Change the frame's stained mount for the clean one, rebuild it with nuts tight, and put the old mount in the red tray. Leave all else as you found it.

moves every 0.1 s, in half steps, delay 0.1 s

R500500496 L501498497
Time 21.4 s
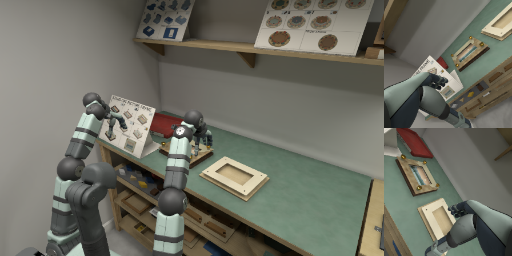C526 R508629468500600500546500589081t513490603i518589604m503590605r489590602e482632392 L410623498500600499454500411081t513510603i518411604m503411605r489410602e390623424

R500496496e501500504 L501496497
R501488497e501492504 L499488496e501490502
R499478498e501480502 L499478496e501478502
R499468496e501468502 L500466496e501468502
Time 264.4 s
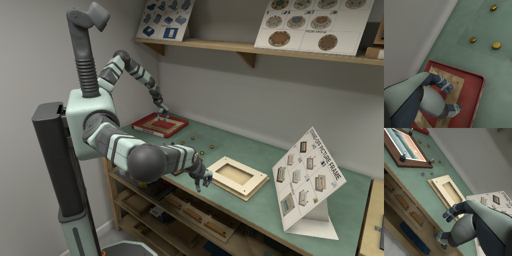C526 R507661443500600499562500579031t512518604i520561606m505561605r492534556e471578366 L449661611475595479420468450032t513483604i520438605m506439605r492467556e400554585

L531498403505540483500
L531500403504540484500
L534500402504542484500
L531500403505542483500e509502499
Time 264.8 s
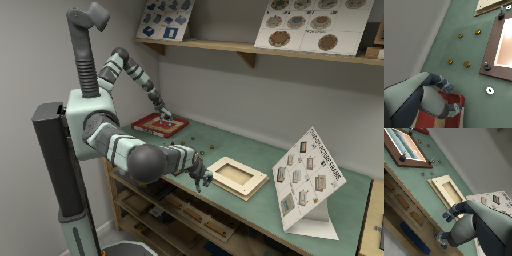C526 R507661443500600499562500579031t512518604i520561606m505561605r492534556e471578366 L457660591483598489405480476032t513483604i520438605m506439605r492467556e401551583

L531500405505540483500e513506501
L529500410506538485500e520506499
L526500416505534487500
L522500427502530488500
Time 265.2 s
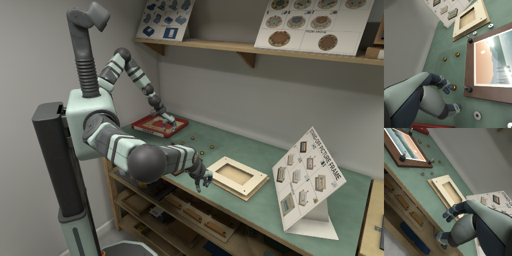C526 R507661443500600500562500579031t512518604i520561606m505561605r492534556e471578366 L464660571492600497400492503032t513483604i520438605m506439605r492467556e405552583

L519500439502526490500
L514498452502522490500
L512498459501518492500
L507500471500512494500
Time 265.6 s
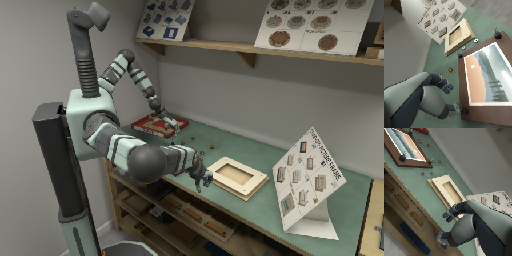C526 R507661443500600500562500579031t512518604i520561606m505561605r492534556e471578366 L468660560499600500402499520032t513483604i520438605m506439605r492467556e409553582

hold
L499498497
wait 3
L497500501
hold
hold
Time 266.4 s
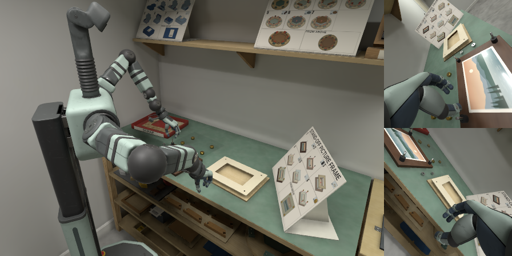C526 R507661443500600500562500579031t512518604i520561606m505561605r492534556e471578366 L468660559500600500403500522032t513483604i520438605m506439605r492467556e410554582

L497500501
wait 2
B500500501
B500499509
B500498524
B500496540
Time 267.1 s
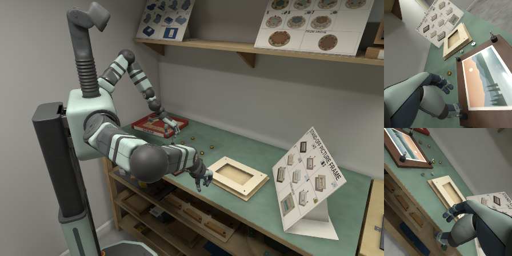C526 R508661446500600500559500581031t512518604i520561606m505561605r492534556e474578368 L466660561500600500402500519032t513483604i520438605m506439605r492467556e406554583

B501494553
B501493562
B501493567
B501494567
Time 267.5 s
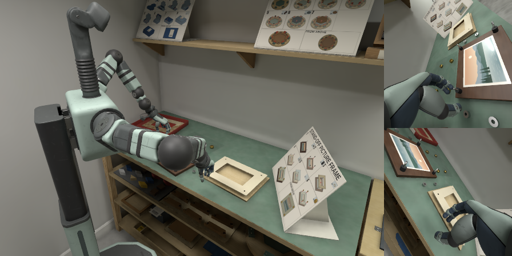C526 R511661466500600500544500590031t512518604i520561606m505561605r492534556e491578382 L449661571500600500400500501032t513483604i520438605m506439605r492467556e386554581

B501494562
B500495553
B500496540
L497498497 B500498523
